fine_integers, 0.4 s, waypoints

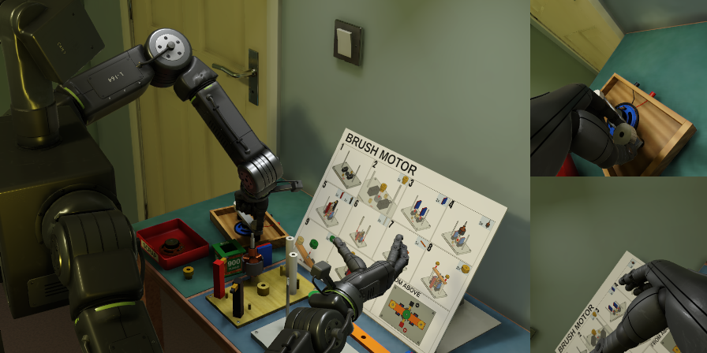R 506 -221 249, 42 89 16, 90 -43 1, 81, tips 13 -10 103, 18 89 104, 3 90 105, -11 90 102, -24 88 86. L 518 213 54, 0 0 -100, -26 -97 0, 13, tips 13 -21 104, 13 -57 106, 6 -36 62, -8 -34 55, -18 -33 50. Base. Camera -98 -1059 884, 40 80 -45, 90 -45 0
50556,-22108,24927,-13770,-8760,-16331,8060,1253,-1035,10329,1775,8899,10427,330,8962,10528,-1055,8990,10218,-2364,8785,8576,51835,21292,5395,-31134,4064,-59,1283,1278,-2109,10437,1253,-5655,10582,569,-3647,6176,-829,-3391,5502,-1792,-3254,4970,0,0,0

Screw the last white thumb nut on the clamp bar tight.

50528,-22092,24954,-13790,-8779,-16321,8060,1252,-1034,10329,1776,8898,10428,330,8961,10529,-1056,8989,10218,-2364,8784,8576,51955,21166,5068,-27214,15814,0,0,1417,-3884,9922,1572,-3639,9899,569,-3649,5927,-829,-3391,5302,-1742,-3305,4821,7,-1,-3
